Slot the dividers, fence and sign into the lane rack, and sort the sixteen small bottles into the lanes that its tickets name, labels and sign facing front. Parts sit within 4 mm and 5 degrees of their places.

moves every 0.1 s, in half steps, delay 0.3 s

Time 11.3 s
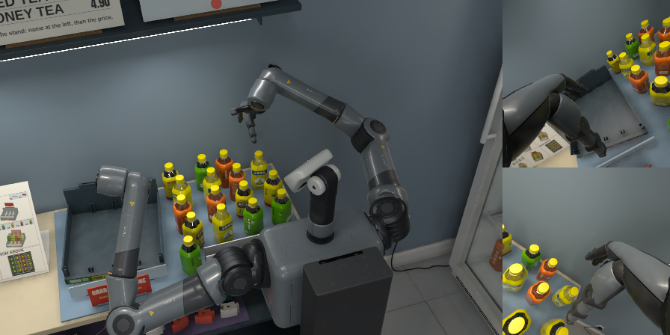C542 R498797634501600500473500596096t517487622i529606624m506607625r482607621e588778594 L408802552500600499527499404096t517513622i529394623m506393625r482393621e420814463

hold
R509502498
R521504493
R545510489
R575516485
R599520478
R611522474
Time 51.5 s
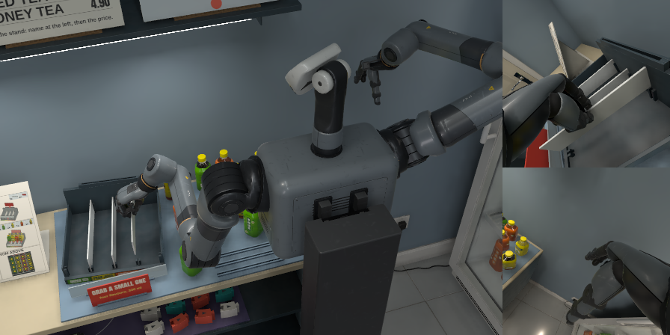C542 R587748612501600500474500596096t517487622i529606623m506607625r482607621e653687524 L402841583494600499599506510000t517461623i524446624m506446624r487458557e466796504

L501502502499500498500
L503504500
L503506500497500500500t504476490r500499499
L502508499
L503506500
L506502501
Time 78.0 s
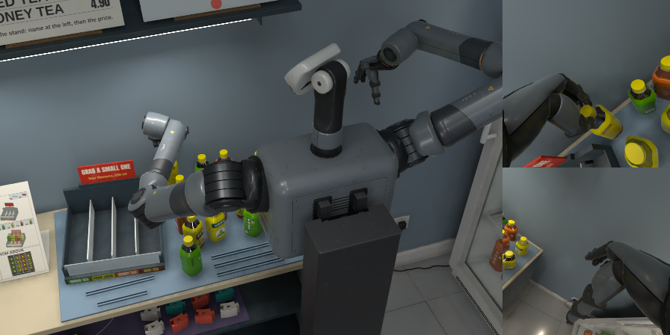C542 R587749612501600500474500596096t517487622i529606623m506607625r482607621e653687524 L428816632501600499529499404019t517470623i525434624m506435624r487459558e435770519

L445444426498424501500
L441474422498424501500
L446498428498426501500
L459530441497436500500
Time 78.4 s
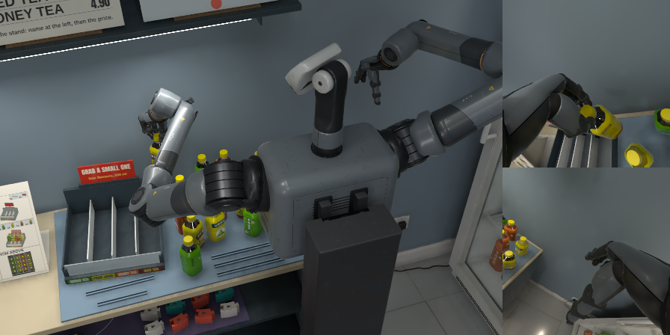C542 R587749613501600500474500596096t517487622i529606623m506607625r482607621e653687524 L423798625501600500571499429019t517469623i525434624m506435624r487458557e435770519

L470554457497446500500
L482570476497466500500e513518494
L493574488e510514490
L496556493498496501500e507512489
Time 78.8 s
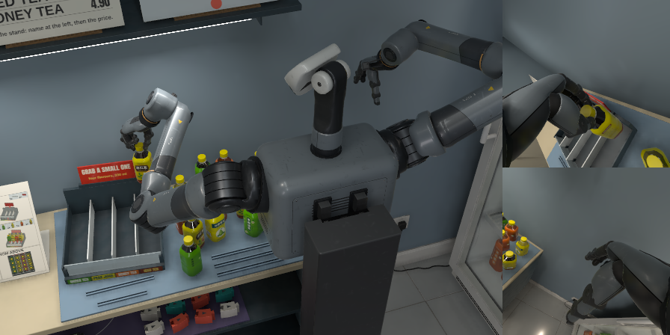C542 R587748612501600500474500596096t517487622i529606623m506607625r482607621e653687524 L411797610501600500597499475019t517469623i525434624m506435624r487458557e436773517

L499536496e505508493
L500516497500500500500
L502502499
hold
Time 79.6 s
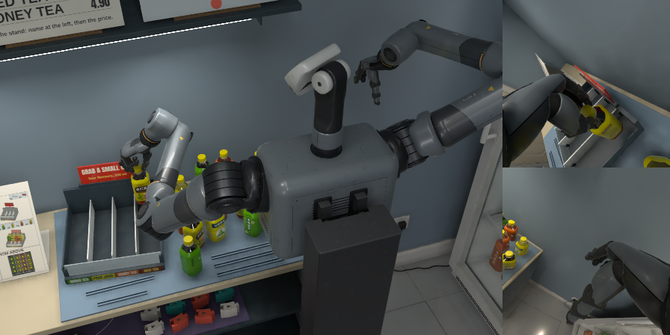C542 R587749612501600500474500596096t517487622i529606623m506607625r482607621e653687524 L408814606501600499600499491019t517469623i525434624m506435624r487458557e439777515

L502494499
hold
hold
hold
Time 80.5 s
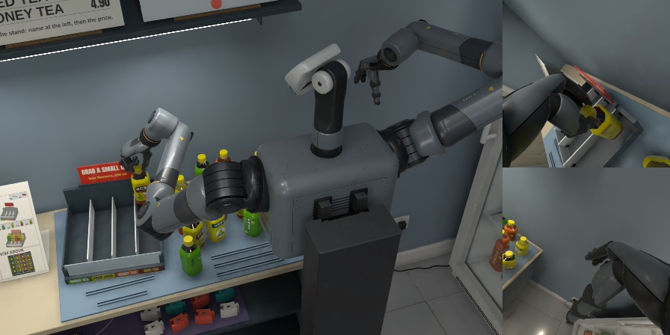C542 R587749612501600500474500596096t517487622i529606623m506607625r482607621e653687524 L409817606500600499599500488019t517469623i525434624m506435624r487458557e439778514

L501542507
L501532504
L500520503
L500510500
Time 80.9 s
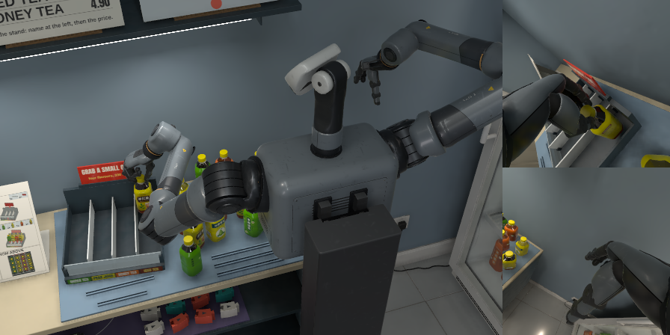C542 R587749612501600500474500596096t517487622i529606623m506607625r482607621e653687524 L409829607499600499599500486019t517469623i525434624m506435624r487458557e442780514

hold
hold
hold
L500506500t502483495i499511497m500509497
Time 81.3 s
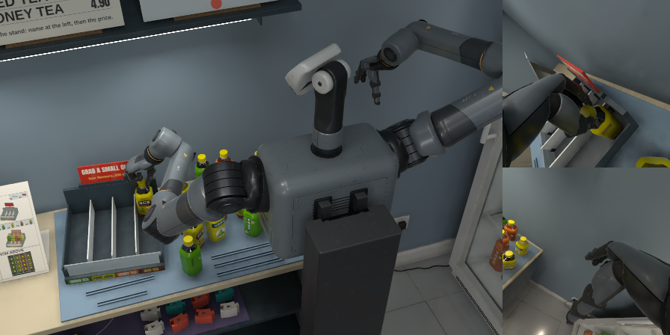C542 R587749612501600500474500596096t517487622i529606623m506607625r482607621e653687524 L409832608499600499599501486018t517469623i525434624m506435624r487458557e442780514

L502508499t501494499i500504499m500503499
L502506499t500501500i500499500m500499500
L502504499t500501500i500498500
L500492500t500501500i500498500m500498500
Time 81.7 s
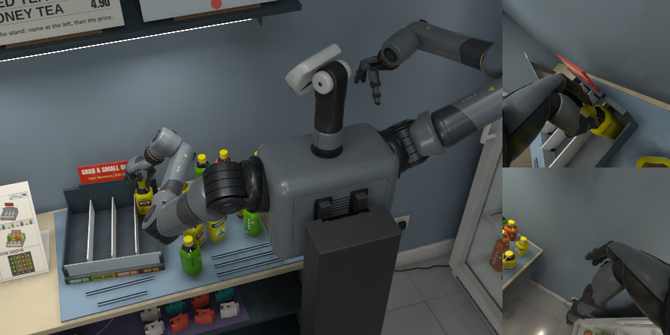C542 R587749612501600500474500596096t517487622i529606623m506607625r482607621e653687524 L409832608499600500599501486019t517470623i525434624m506435624r487458557e442780514

L500478500t500502500i500498500m500498500
L501460492t500507500i500495500m500494500r500501501
L508452478t500509500i501494500m500493500r500501505e483494480
L526468456499500498500r500502506e486504457
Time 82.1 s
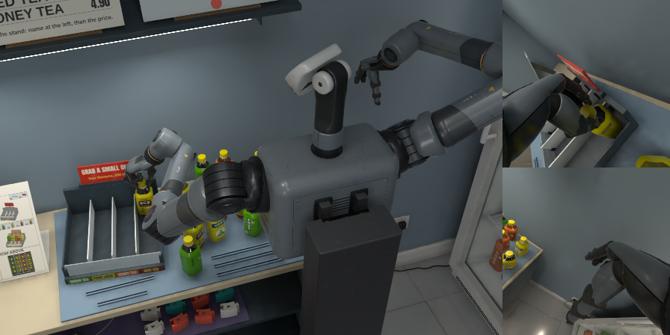C542 R587749612501600500474500596096t517487622i529606623m506607625r482607621e653687524 L409832607499600499599501486023t517472623i525431625m506433624r487458557e442780514

L547490438r500501506e497516440
L577504442499504498500r500500505
L602512460
L611520474499506498500r500500502
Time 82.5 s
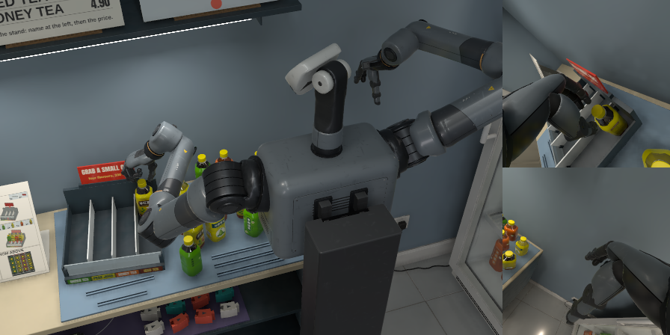C542 R587749612501600500474500596096t517487622i529606623m506607625r482607621e653687524 L412824603500600499599500486038t517480623i526425625m506426624r487459561e440780509

L601520481499506498500
L574514486499504498500e518514490
L544510487
L518506493500502500500
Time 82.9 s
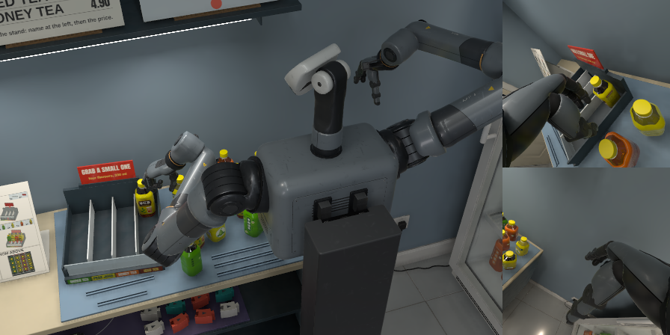C542 R587749612501600500474500596096t517487622i529606623m506607625r482607621e653687524 L434826593500600499598500482039t517481623i526425625m506425624r487460566e446787499

hold
hold
L500500500
hold
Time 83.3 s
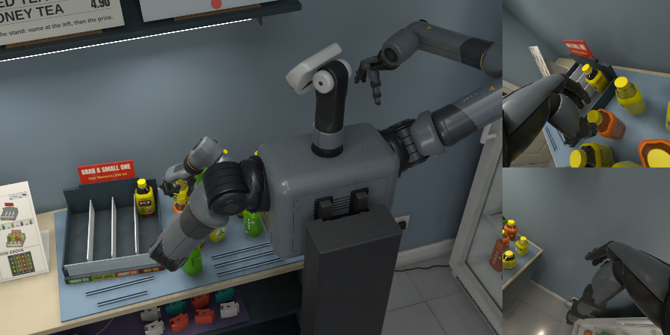C542 R587749612501600500474500596096t517487622i529606623m506607625r482607621e653687524 L442828591500600499598500480039t517481623i526425625m506425624r487460566e447788498

hold
L500518500499500498500t500495501i500505500m500505501
L500536500t500490501i499511500m500510501
L500534500t500489500i499511500m500512500
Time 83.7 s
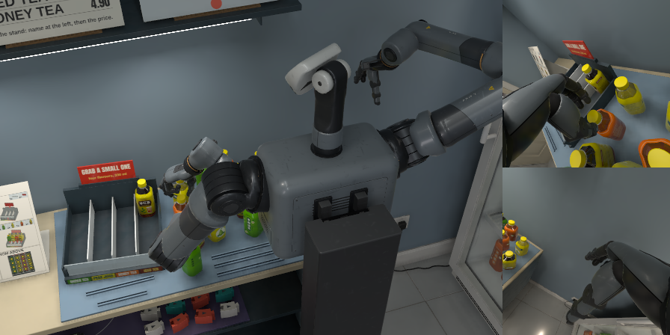C542 R587749612501600500474500596096t517487622i529606623m506607625r482607621e653687524 L442828591500600499598500480039t517481623i526425625m506425624r487460566e447788498

L500520500t500497499i500501500m500502499
L500510500t501490497i500504499m500504498r500500498
Lt502481494i499508497m500508496r500500497
Lt503476492i499513496m500512496r500500497
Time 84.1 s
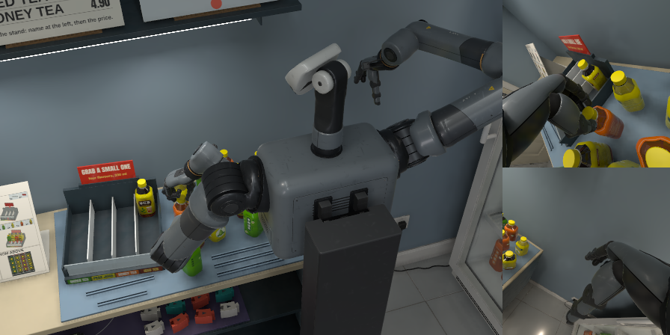C542 R587749612501600500474500596096t517487622i529606623m506607625r482607621e653687524 L442833591501600498598499480023t517473624i525434625m506434625r487460566e448789498

L497498500r500500497
L497496500t504475491i499513496m500513495r500500497
L500492500r500500497
L500482500t503475491r500500497
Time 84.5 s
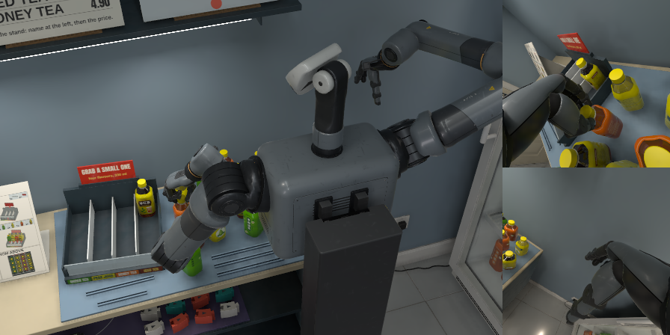C542 R587749612501600500474500596096t517487622i529606623m506607625r482607621e653687524 L442835591501600498598499480020t516471623i525435624m506435624r487460564e449789498

L498466501
L488440502500502500500r500499498
L474418503500506500500e472482507
L443400503500508500500e457470504
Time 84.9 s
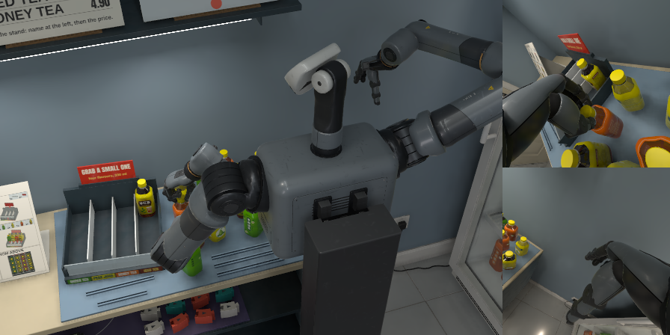C542 R587749612501600500474500596096t517487622i529606623m506607625r482607621e653687524 L442832591501600498598499480019t517470623i525435624m506435624r487460560e448789498

L410396501500512500500r500499498e449462498
L389402498500514500500e446456488
L381418494500516500500e449454482
L378442497500518500500e456458482
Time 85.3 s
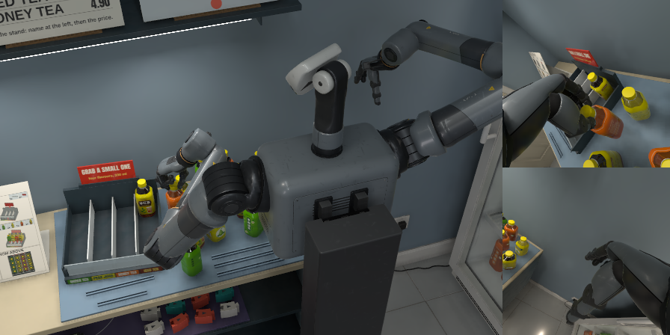C542 R587749612501600500474500596096t517487622i529606623m506607625r482607621e653687524 L436817591501600499597499477019t517470623i525435624m506435624r487459558e443785499

L383468506500518500500e464462488
L398484524501516502500
L418494542501512502500
L448510550501508502500
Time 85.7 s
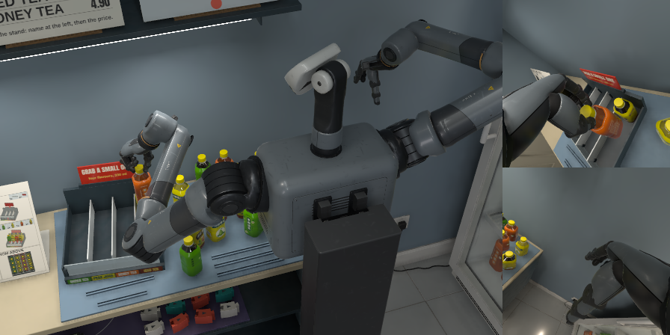C542 R587748612501600500474500596096t517487622i529606623m506607625r482607621e653687524 L410801591501600498594498465019t517470623i525435624m506435624r487458556e432776496

L473526549501506502500
L490546535501504502500
L498558520
L502552506
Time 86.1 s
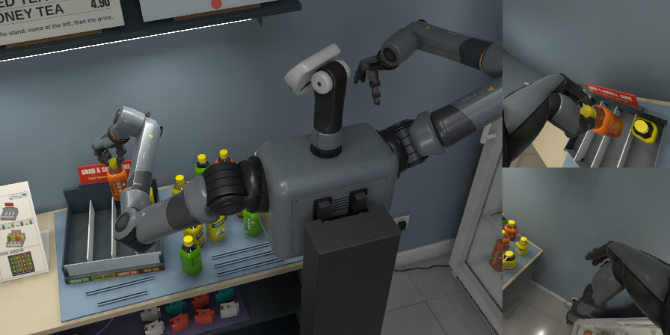C542 R587749612501600500474500596096t517487622i529606623m506607625r482607621e653687524 L391801600501600498590498456019t517470623i525435624m506435624r487458556e429770503

L503534500
L503516500
hold
hold
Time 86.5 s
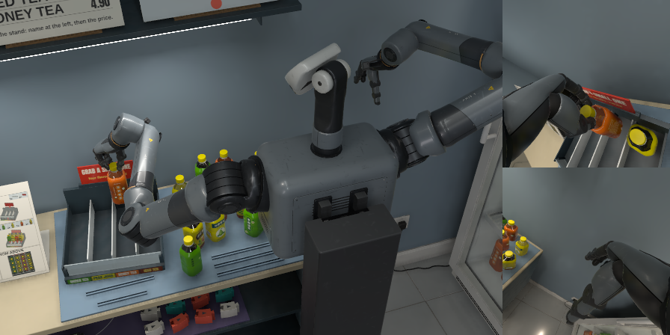C542 R587749613501600500474500596096t517487622i529606623m506607625r482607621e653687524 L390811604501600498589498455019t517470623i525435624m506435624r487458556e431772505

hold
hold
hold
L503514497501506502500
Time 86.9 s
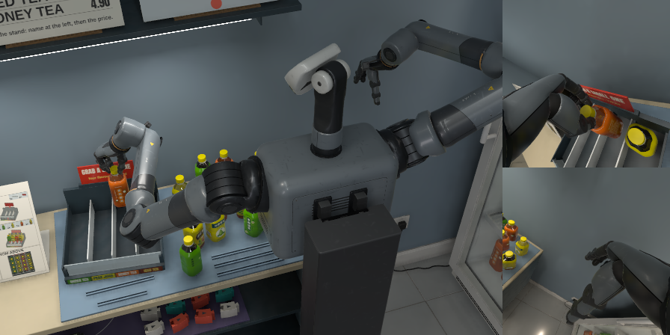C542 R587749612501600500474500596096t517487622i529606623m506607625r482607621e653687524 L390813604501600499589499455019t517470623i525435624m506435624r487458556e431773505

L503532497500512503500
L503548497t501476491m500512495r500499500
L501552502
L501550504
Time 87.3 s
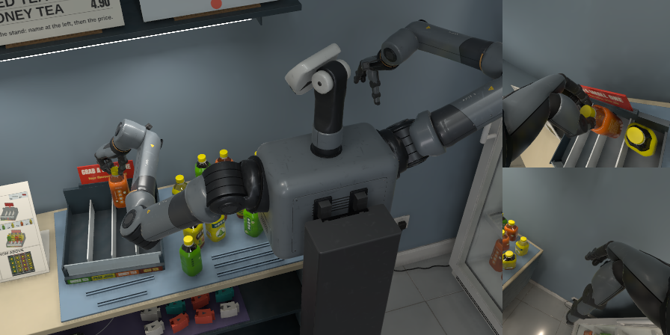C542 R587749612501600500474500596096t517487622i529606623m506607625r482607621e653687524 L391816603500600499588499452019t517470623i525435624m506435624r487458556e432773504

L501542507
L501532504e504502505
L501522502
hold
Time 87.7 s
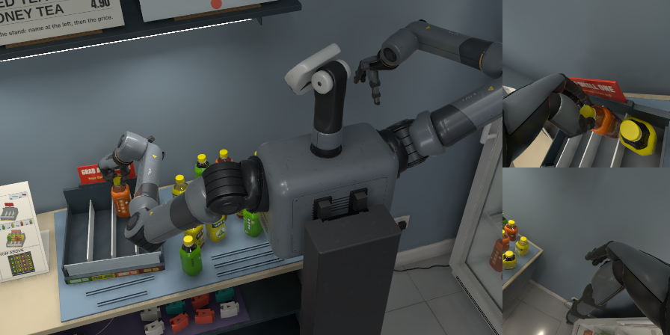C542 R587749612501600500474500596096t517487622i529606623m506607625r482607621e653687524 L391828604500600498587499450019t516470623i525435624m506435624r486457556e434776505

L502502499
L500502497500502500500
hold
L499502498500500500500
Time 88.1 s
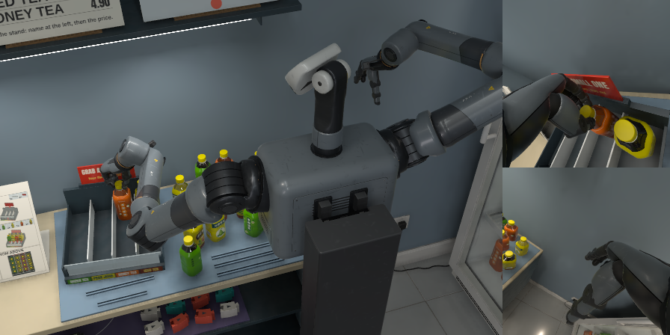C542 R587749612501600500474500596096t517487622i529606623m506607625r482607621e653687524 L391831605500600499587500450019t516470623i525435624m506435624r486457556e435776505

L499504498t502482494i499510497m500510496
Lt501494498i500503499m500503499
L500506497t500501500i500499500m500499500
Lt500501500i500499500m500499500
L500502500t500501500i500498500m500498500
L500488500t500502500i500498500m500498500
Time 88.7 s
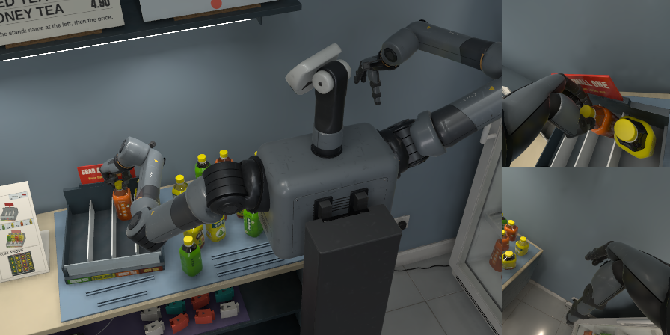C542 R587749612501600500474500596096t517487622i529606623m506607625r482607621e653687524 L391831605499600499586500449020t516471623i525435624m506435624r486457556e435776505

L500474497t500506500i501494500m500494500r500501502
L502460490t500508501i501491500m500493500r500501505
L512454480i501493500r500503506
L540466464i500498500r500502506
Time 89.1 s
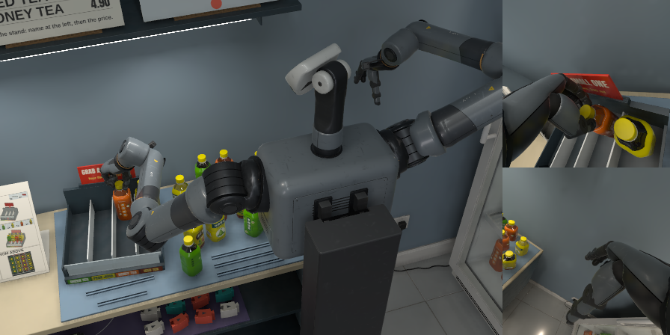C542 R587749612501600500474500596096t517487622i529606623m506607625r482607621e653687524 L391830604500600499586500450025t516473623i525431624m506432624r486457556e434776505

L573486453500502500500t501502500r500501505
L601498456499508498500e510518443
L618500467499514498500r500500502e513516453
L626502477499520498500e516516463
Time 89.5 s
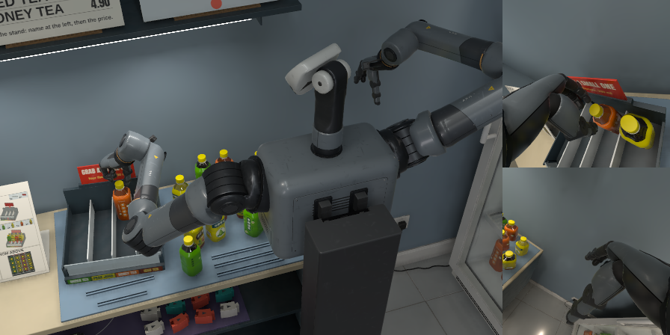C542 R587749612501600500474500596096t517487622i529606623m506607625r482607621e653687524 L397822599499600499586500449040t516481624i526424624m506425624r487460564e433777496

L631504483499524498500e518518472
L632508487499528498500e518516480
L632510490499532498500e515514487
L630512491499534498500e518514493
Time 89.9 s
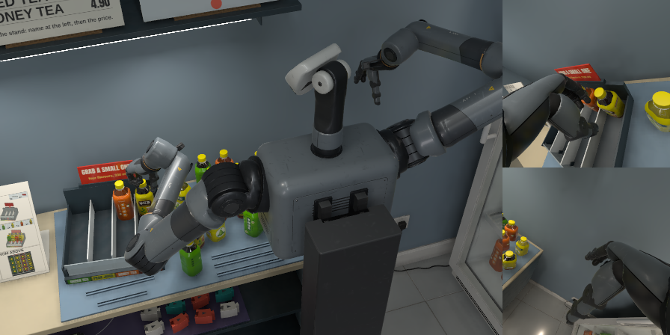C542 R587748612501600500474500596096t517487622i529606623m506607625r482607621e653687524 L418822592499600499581500441040t517481623i526425624m506425624r487460566e436780488

L629514492500534497500e519516498
L629516492500532497500e519516505
L629516492499532498500e522518511
L629516492500532500500e527520517
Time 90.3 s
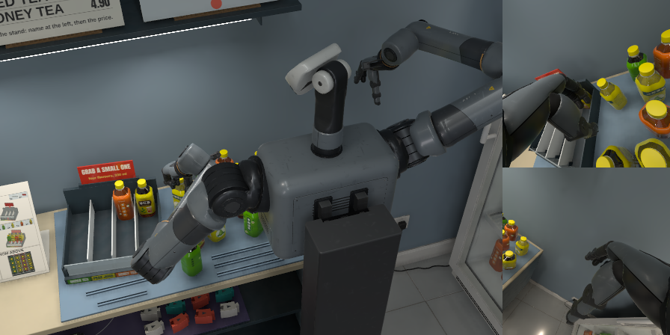C542 R587748612501600500474500596096t517487622i529606623m506607625r482607621e653687524 L450824590499600499563500423040t517481623i526425624m506425624r487460566e440784485

L627516491502528499500e529522520
L620512489500524497500e532522523
L609508488499518498500e535520523
L579506489499512498500
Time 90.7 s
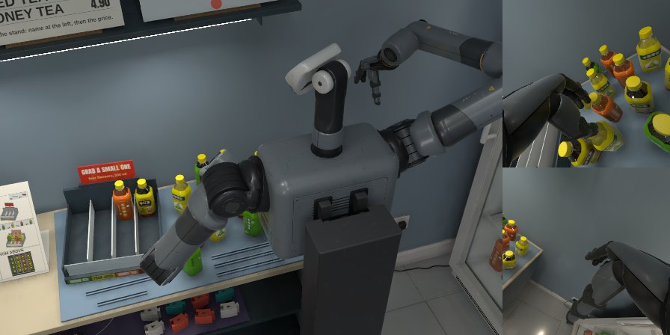C542 R587749612501600500474500596096t517487622i529606623m506607625r482607621e653687524 L474827588499600499546499411040t517481623i526425624m506425624r487460566e444787487

L549504493
L520502496
L504500499500502500500
hold
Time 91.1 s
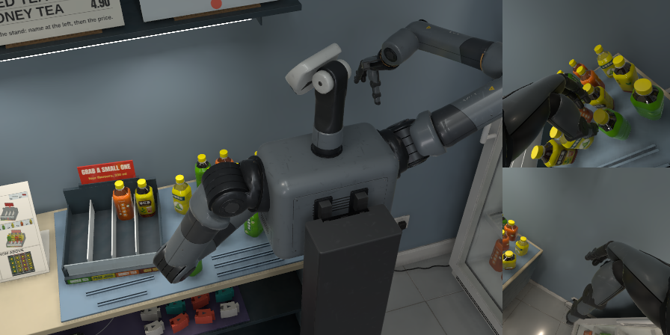C542 R587748612501600500474500596096t517487622i529606623m506607625r482607621e653687524 L497829586500600499533499406040t517481623i526425624m506425624r487460566e451791492

hold
hold
hold
hold
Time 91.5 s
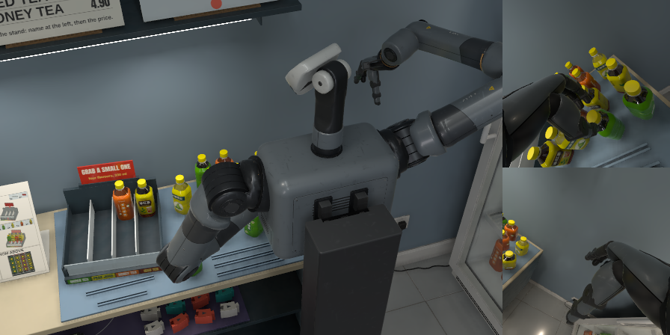C542 R587749612501600500474500596096t517487622i529606623m506607625r482607621e653687524 L500829586500600499532499405040t517481623i526425624m506425624r487460566e452792492

L500502500
hold
hold
hold
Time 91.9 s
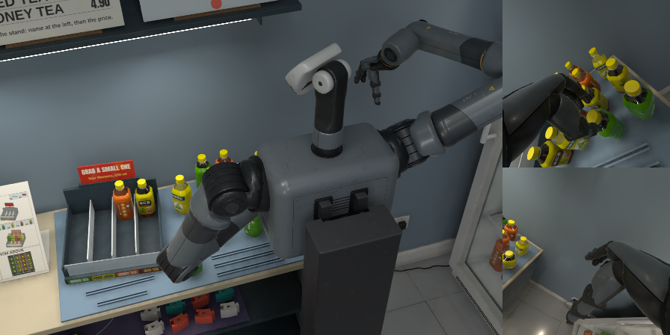C542 R587749612501600500474500596096t517487622i529606623m506607625r482607621e653687524 L500829586500600499532499405040t517481623i526425624m506425624r487460566e452792492

L497518500t500495500i500505500m500505500
L497536500t500489500i499510500m500511500
L498532501t500489500i499511500m500512500
L500518500t500499500i500501500m500501500
L500508500t501490497i500503499m500503498r500500499
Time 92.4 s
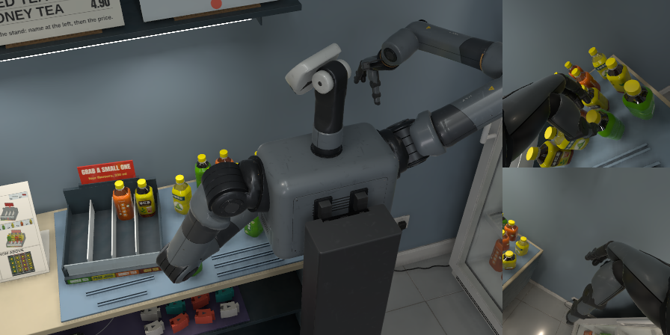C542 R587749612501600500474500596096t517487622i529606623m506607625r482607621e653687524 L500830586500600499532499405038t517480623i526426624m506426624r487460566e453792492

Lt502479493i499508497m500508496r500500497
Lt502474491i499512496m500512495
Li499512496m500512495r500500497
L500496500i499513497m500513495r500500497
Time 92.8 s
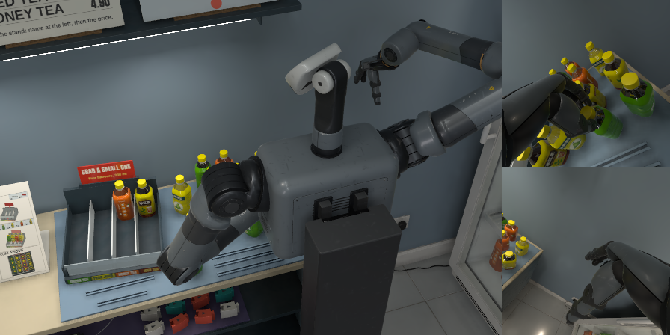C542 R587749612501600500474500596096t517487622i529606623m506607625r482607621e653687524 L500835586500600499532499405023t517473623i525433624m506434624r487460566e453792491

L500492500r500500497
L500480500t503476491r500500497
L500464500r500500497
L500436500502498499500e494498515
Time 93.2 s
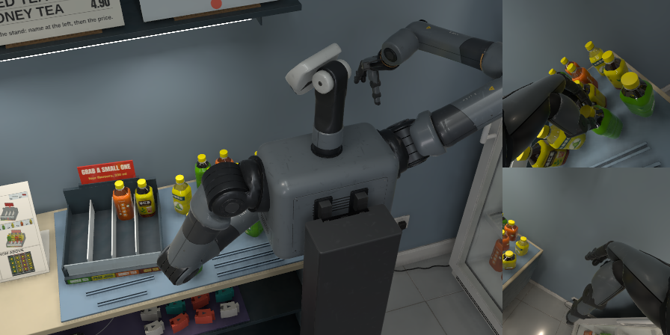C542 R587749612501600500474500596096t517487622i529606623m506607625r482607621e653687524 L500835586500600499532499405019t517470623i525434624m506434624r487460562e453792491

L497408500500494500500e496498524
L483390501500492500500i499513496m500513495r500499499e497496528
L464388504500490500500e494492528
L428388507500486500500e485488526
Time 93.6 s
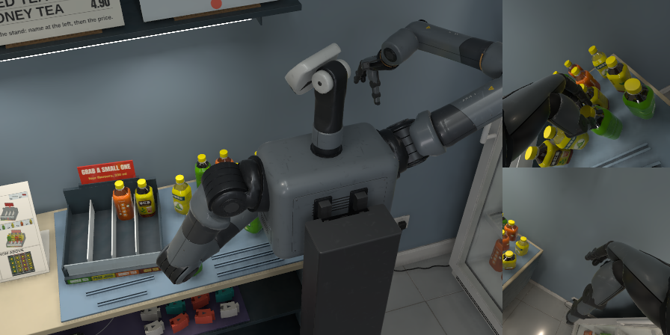C542 R587749612501600500474500596096t517487622i529606623m506607625r482607621e653687524 L500828586501600499532499405019t517470623i525434624m506434624r487460558e452792492

L395390508498482501500r500499499e475482520
L375404509498480501500e470480514
L370426509500478500500e469480507
L368454510500476500500e472482494
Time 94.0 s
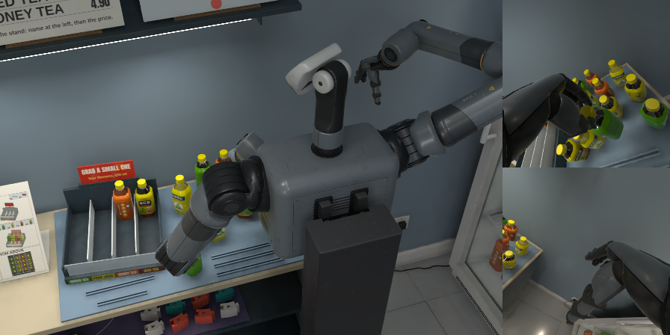C542 R588749612501600500474500596096t517487622i529606623m506607625r482607621e653687524 L488802587501600500541499409019t517470623i525434624m506434624r487459557e449789498

L368478510500474503500e474484485
L368494510500474503500e476484483
L368498510501476502500e477486488
L368496510501476502500e479484494
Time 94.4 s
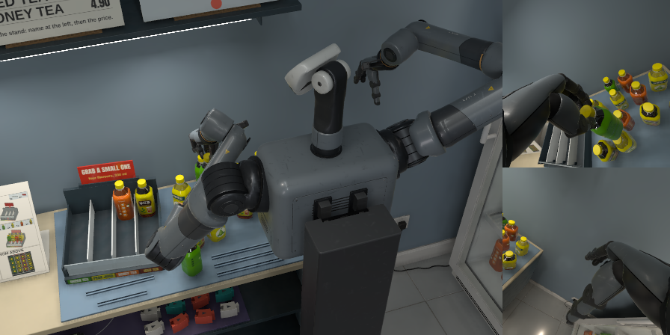C542 R587748612501600500474500596096t517487622i529606623m506607625r482607621e653687524 L460789590502600499556498417019t517470623i525434624m506434624r487458557e443785497

L367498511501474502500e478482502
L367498511501474502500e478478508
L368498510500476503500e477476513
L370496512500476503500e477474519
